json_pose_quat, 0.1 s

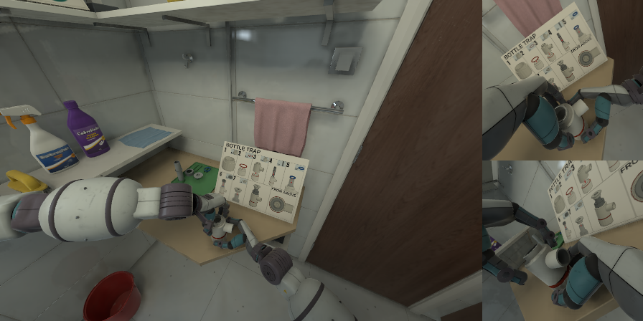R 573 151 26, -3 95 -31, 100 3 0, 58, tips 23 19 153, 31 97 155, 7 98 154. L 570 158 112, 0 -1 -100, -95 32 0, 70, tips 21 -13 153, 34 -102 155, 9 -103 155. Base. Camera 211 12 660, 81 11 -57, 14 -99 0
{"right": {"position": [0.573, 0.151, 0.026], "rotation": [0.424, -0.563, -0.580, -0.409], "gripper": 0.058, "thumb": [0.023, 0.019, 0.153], "index": [0.031, 0.097, 0.155], "middle": [0.007, 0.098, 0.154]}, "left": {"position": [0.570, 0.158, 0.112], "rotation": [0.004, 0.584, -0.812, 0.004], "gripper": 0.070, "thumb": [0.021, -0.013, 0.153], "index": [0.034, -0.102, 0.155], "middle": [0.009, -0.103, 0.155]}, "base": [0.000, 0.000, 0.000]}

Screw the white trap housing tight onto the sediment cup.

{"right": {"position": [0.573, 0.150, 0.022], "rotation": [0.423, -0.564, -0.580, -0.408], "gripper": 0.043, "thumb": [0.021, 0.054, 0.144], "index": [0.030, 0.073, 0.150], "middle": [0.007, 0.085, 0.151]}, "left": {"position": [0.570, 0.158, 0.110], "gripper": 0.069, "thumb": [0.022, -0.012, 0.153]}}
